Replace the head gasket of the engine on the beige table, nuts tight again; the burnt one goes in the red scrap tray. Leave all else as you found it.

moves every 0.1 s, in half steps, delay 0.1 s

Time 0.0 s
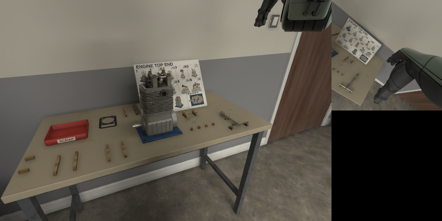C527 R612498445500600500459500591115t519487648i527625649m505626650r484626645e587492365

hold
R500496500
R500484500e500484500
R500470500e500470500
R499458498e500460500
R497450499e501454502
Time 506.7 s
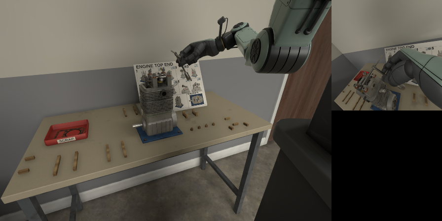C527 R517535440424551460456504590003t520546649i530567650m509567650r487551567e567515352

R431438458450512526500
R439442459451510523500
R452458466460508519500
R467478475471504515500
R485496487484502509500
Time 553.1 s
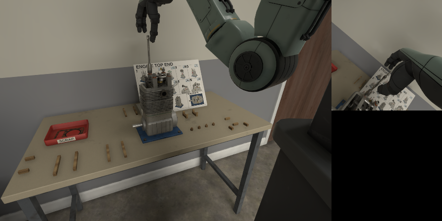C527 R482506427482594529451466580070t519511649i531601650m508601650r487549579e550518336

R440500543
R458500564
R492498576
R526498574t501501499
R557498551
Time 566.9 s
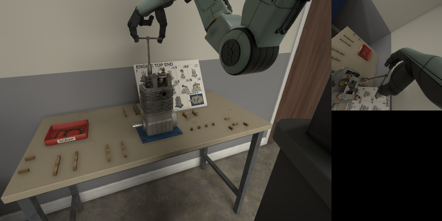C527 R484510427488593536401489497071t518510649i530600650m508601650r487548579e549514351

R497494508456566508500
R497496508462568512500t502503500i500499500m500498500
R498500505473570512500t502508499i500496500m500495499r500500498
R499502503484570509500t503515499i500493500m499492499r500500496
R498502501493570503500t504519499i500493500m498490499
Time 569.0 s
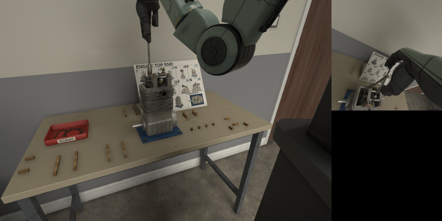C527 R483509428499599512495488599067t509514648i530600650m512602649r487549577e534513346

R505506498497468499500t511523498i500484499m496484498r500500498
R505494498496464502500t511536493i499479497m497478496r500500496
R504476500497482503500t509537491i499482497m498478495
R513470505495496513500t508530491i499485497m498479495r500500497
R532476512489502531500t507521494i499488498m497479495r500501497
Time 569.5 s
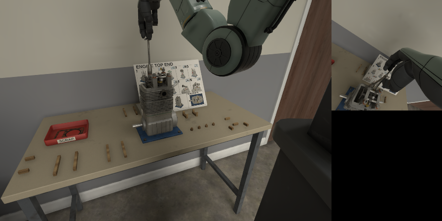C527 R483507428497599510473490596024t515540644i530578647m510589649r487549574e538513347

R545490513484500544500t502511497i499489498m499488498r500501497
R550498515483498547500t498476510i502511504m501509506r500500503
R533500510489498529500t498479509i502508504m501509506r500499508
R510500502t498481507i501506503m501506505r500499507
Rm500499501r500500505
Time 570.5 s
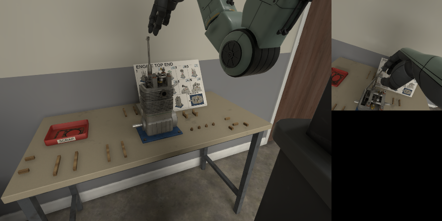C527 R491504430466594498474492596021t519536649i531576650m508576650r487548580e548515349

R521506508490498528500
R546508515484498544500
R550514515481496552500
R541524513481496556500
R528532510481496556500
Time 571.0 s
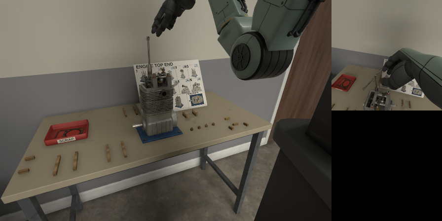C527 R495505432444582489474495596021t519536649i531576650m508576650r487548580e556517346

R515542504481496556500
R505550502479496557500
R505552502479496557500
R505550502481498556500
R503550501482498554500
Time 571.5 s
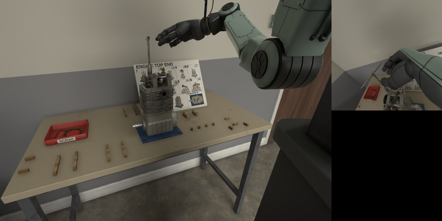C527 R498515433411538473471499596021t519536649i531576650m508576650r487548580e562519337

R489542496484498544500
R473530492489500529500
R459520487494500516500
R452510484
R456506484
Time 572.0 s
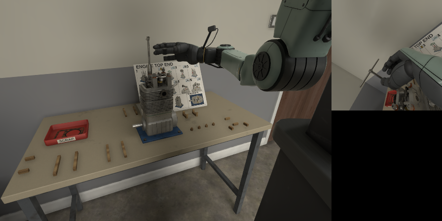C527 R494523432405502470470500595021t519536649i531576650m508576650r487548580e562519335

R467504488
R480502494500500500500
hold
hold
hold
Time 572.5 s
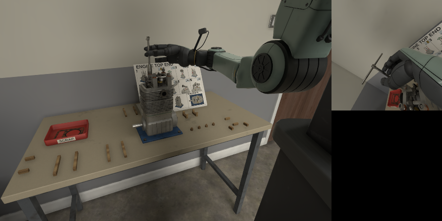C527 R485524429405500469469500595021t519536649i531576650m508576650r487548580e561520333

hold
R503500501t500503500i500497500m500497500
R505500502t500506500i500494500m500494500
Ri500494500
Rt500505500i500493500m500494500
Rt500505500i500493500m500494500
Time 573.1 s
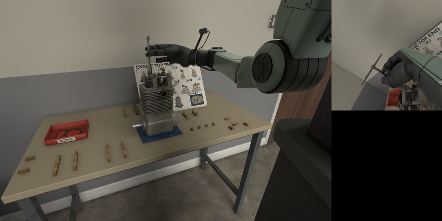C527 R486524429405500469469500595011t519541649i531571650m508571650r487548580e561520333

Rt500505500i500493500m500494500
Rt500502499i500497499m500499499
Rt501506498i499497498m500498498r500500499
Rt501509497i499497498m500497498r500500496
hold
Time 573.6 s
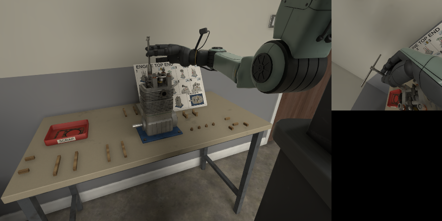C527 R486524429405500469469500595005t519543649i531566650m508567650r487548579e561520333

Ri499496499r500500496
Rr500500497
Rr500500497
Ri499495498r500500497
Rr500501497
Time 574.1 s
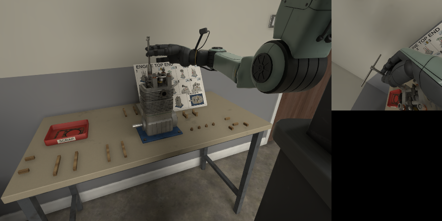C527 R486524429405500469469500595004t519543649i531566651m509567650r487548573e561520333

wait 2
Rt501504499i499498499m500498499
Rt500499500i500500501m500499500r500499501
Ri500501500m500501500
Rm500501500
Rt500499500i500501500m500502500
Ri500502500
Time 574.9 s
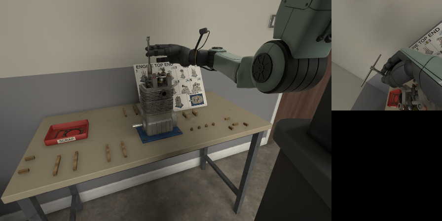C527 R486524429405500469469500595007t519541649i531567651m509568650r487548572e561520333

Rt500495500i500505500m500505500
Rt500497500i500506500r500500504
Rt500499500i500504500r500500506
Rr500500506
Rr500500504
hold
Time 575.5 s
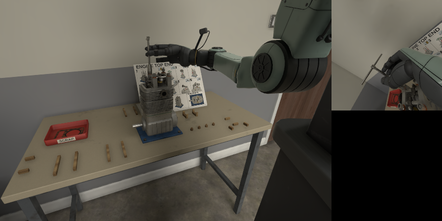C527 R486524429405500469469500595016t519538649i531573651m509573650r487548576e561520333

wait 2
Rt500505500i499495500m499495500
Rt500507500i499493500m499494500
R499498498i500493499m500494499
Rt500506499i500493499m500494499
R500500500t501504499i500497499m500498499
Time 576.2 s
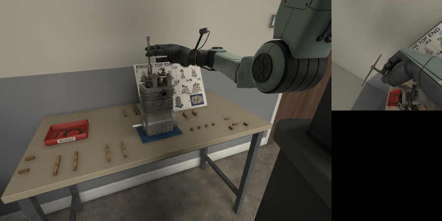C527 R486524429405500469469500595006t519543649i531567651m508568650r487548579e561520333

Rt502509497i499496498m500497498r500501498
Rr500500496
hold
Rt501507498i499496499r500500497
Rm499497499r500500497
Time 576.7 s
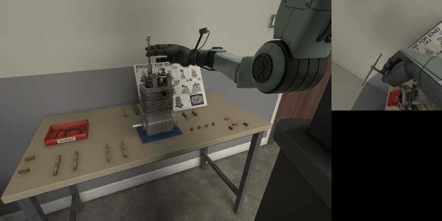C527 R486524429405500469469500595004t519544649i531567650m509568650r487548576e561520333

hold
Rr500501497
hold
Rr500501497
hold
Rr500501498
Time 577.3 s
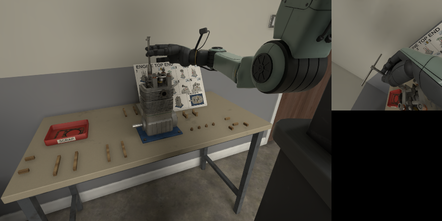C527 R486524429405500469469500595004t519544649i531567650m508568650r487550570e561520333

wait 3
Rt501504499i500498499m500498499
Rt499500500i500499500m500499500
Rt500499500i500501500m500501500
hold
Rt500499500i500502500m500502500
Rm500502500
Rt500495500i500505500m500505500r500500501
Rt500496500m500503500r500498505
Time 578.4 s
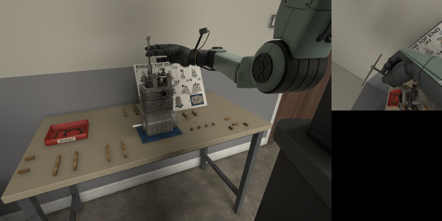C527 R486524429405500469469500595008t519542649i531569651m508570650r487551569e561520333

Rm500502500r500498507
Rt501500500r500499507
Rr500500505
Rr500500503
Rr500500502
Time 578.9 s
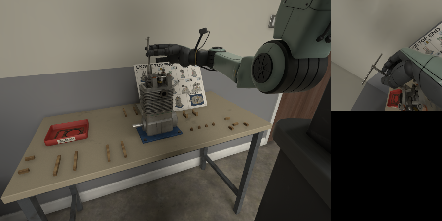C527 R486524429405500469469500595015t519539649i531573650m508573650r487549578e561520333

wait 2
Rt500505500i500495500m500496500
Rt500507500i500493500m500494500
Ri499493500
Rt500506499i499493499m500494499
Rt500504499i499497499m500498499
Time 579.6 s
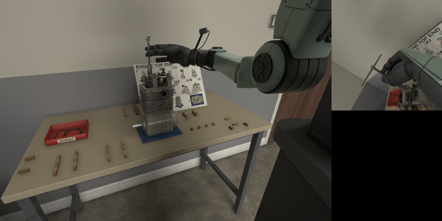C527 R486524429405500469469500595005t520543650i531567651m508568651r487549579e561520333

Rt501508497i499496498m500497498r500500498
Rt501509497r500500496
hold
Rr500500497
Rt500507498r500500497
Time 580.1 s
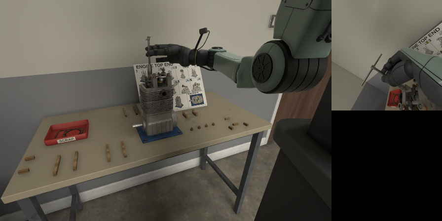C527 R486524429405500469469500595004t520545649i531567650m508568650r487549576e561520333

hold
Rr500501497
hold
Rr500501497
hold
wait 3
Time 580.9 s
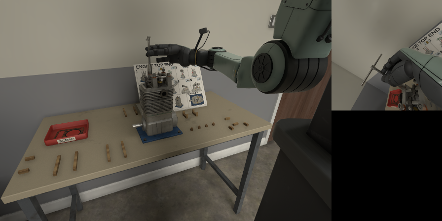C527 R486524429405500469469500595004t519545649i531567650m508568650r487550570e561520333

hold
R503500501t500504499i500498499m500498499
R504500500t499500500i500499500m500499500
R503500501t500499500i500501500m500501500
hold
Rt500499500i500501500m500501500
Ri500502500m500502500
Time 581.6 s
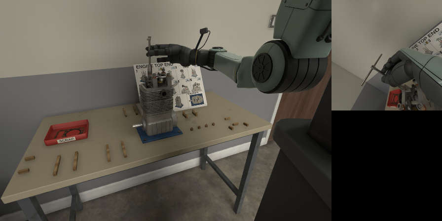C527 R487524429405500469469500595007t519543649i531568650m508569650r487550570e561520333

Rt500495500i500505500m500505500r500500501
Rt500504500i500496500m500497500r500498510
Rt500507500i500494500m500494500
Ri500493499m500494499
Rt500503499m500499499
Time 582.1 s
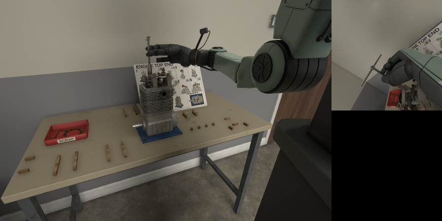C527 R487524429405500469469500595005t519544650i531567651m509568651r487548579e561520333

Rt501507497i499495498m499498498r500500499
Rt501510496m499497498r500500496
hold
Rm500497499r500500496
Rr500500497
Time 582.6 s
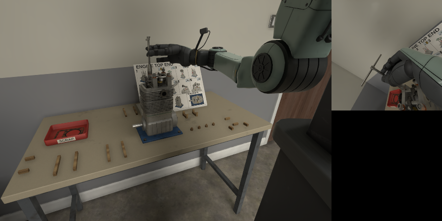C527 R487524429405500469469500595004t519544649i532567651m508568650r487548576e561520333

Rr500500497
Rt501508498i498495498r500501497
hold
hold
Rr500501498
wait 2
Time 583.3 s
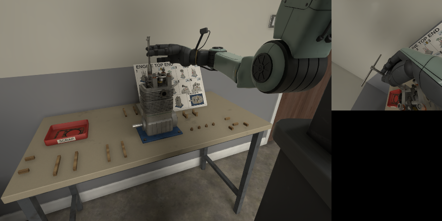C527 R487524429405500469469500595004t519544649i531567650m508568650r487549571e561520333

Rt500504499i500497500m500499500
Rt500499500i500499500m500499500r500499501
Ri500501500m500501500
Rr500500501
Rt500500499i500502500m500502500
Rt500499500m500502500
Rt500495500i500505500m500505500
